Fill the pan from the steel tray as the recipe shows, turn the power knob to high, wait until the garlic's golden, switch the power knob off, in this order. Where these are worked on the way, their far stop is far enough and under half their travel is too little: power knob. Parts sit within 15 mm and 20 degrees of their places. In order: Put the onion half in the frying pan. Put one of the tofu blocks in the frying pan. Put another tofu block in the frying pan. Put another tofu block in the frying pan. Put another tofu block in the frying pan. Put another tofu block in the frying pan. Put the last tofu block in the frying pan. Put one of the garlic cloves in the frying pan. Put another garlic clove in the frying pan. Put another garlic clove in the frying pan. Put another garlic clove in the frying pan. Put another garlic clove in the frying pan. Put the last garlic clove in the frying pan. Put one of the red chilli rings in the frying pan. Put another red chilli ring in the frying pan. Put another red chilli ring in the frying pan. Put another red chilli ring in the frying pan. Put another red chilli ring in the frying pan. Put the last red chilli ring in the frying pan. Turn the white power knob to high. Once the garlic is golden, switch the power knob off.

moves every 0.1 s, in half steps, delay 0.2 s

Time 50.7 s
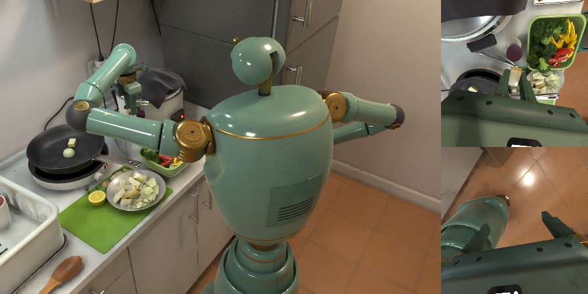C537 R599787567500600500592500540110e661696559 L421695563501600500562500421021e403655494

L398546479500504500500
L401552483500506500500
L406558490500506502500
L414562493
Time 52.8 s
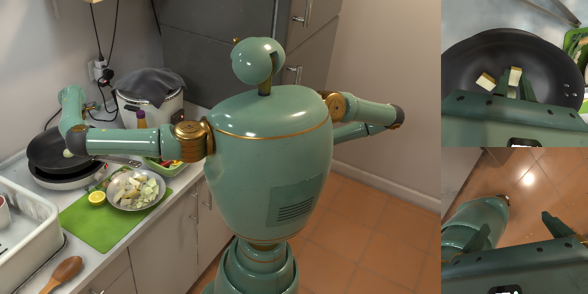C537 R598787567500600500592500540110e661696559 L376730556500600500555500417021e402671489

hold
hold
hold
L502478500
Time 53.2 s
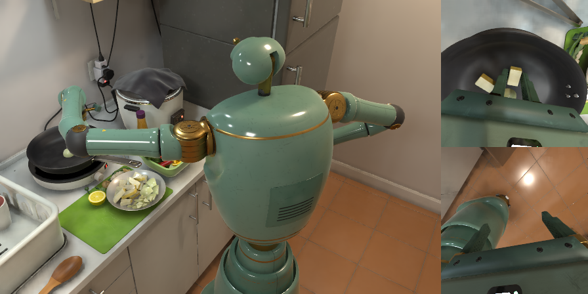C537 R599787567500600500592500540110e661696559 L376730556501600500554500416028e402671489

L504454499
L519438493500504500500e500476488
L539436486500510500500
L564442479500516500500
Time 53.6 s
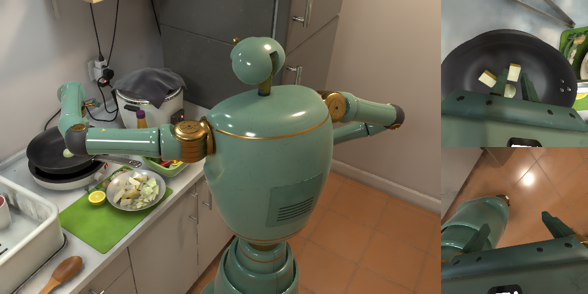C537 R598787568500600500592500540110e661696559 L376724556500600500554500416028e402670488

L584452476498518500505
L596460480498518500500
L601466487498520498500
L604474492498520498500
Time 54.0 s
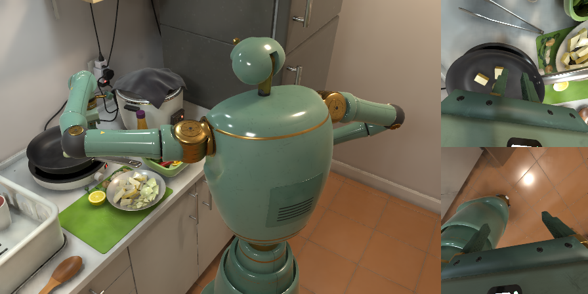C537 R598787567500600500592500540110e661696559 L391713552499600500544500410033e402666481

L606480498498520498500
L607484504500520498500
L608488508500518498500
L609492512498518498500
